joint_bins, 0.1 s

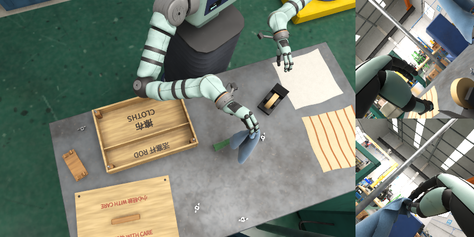R joints 29 55 -7 120 22 -57 66, 570 -311 1250, 85 0 -53, 53 0 85, 0, tips 13 37 103, 18 50 104, 3 39 104. L joints 47 57 -72 135 0 -72 108, 432 80 1041, 58 -27 -77, -70 32 -64, 54, tips 13 -6 105, 18 -73 105, 3 -73 105. Torso joints 337. Base. Camera 598 -653 2091, -24 20 -95, 62 79 1

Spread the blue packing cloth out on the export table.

134 124 122 123 126 131 125 0 128 128 128 128 128 128 128 128 128 128 128 128 128 128 128 128 174 128 128 128 128 128 128 128 128 128 128 125 127 125
